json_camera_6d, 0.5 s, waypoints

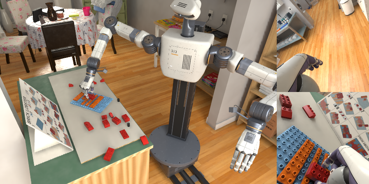R -328 25 1423, 0 81 58, -42 53 -74, 15, tips 14 26 124, 15 66 125, 7 45 63, -10 43 56, -22 42 51. L 425 282 906, 0 81 58, 58 -48 66, 96, tips 15 12 123, 21 -106 124, 4 -106 125, -13 -107 122, -28 -104 102. Base. Camera 888, -1 -81 -58
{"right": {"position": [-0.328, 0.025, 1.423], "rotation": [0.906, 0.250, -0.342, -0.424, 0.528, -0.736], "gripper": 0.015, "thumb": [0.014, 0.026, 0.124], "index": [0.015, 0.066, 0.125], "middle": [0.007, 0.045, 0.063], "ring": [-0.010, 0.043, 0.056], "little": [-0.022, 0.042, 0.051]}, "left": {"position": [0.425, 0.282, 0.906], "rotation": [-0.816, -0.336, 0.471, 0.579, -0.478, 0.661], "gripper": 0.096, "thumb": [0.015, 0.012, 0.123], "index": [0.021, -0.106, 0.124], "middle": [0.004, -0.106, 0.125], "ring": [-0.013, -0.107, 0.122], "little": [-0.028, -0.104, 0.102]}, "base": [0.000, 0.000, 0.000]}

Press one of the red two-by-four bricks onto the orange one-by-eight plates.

{"right": {"position": [-0.329, 0.016, 1.417], "rotation": [0.906, 0.240, -0.348, -0.423, 0.533, -0.733], "gripper": 0.022, "thumb": [0.014, 0.020, 0.124], "index": [0.015, 0.072, 0.125], "middle": [0.007, 0.045, 0.063], "ring": [-0.010, 0.043, 0.056], "little": [-0.021, 0.041, 0.052]}, "left": {"position": [0.422, 0.283, 0.905], "rotation": [-0.816, -0.334, 0.473, 0.579, -0.481, 0.659], "gripper": 0.096, "thumb": [0.015, 0.012, 0.123], "index": [0.021, -0.106, 0.124], "middle": [0.004, -0.106, 0.125], "ring": [-0.013, -0.107, 0.122], "little": [-0.028, -0.104, 0.102]}, "base": [0.000, 0.000, 0.000]}
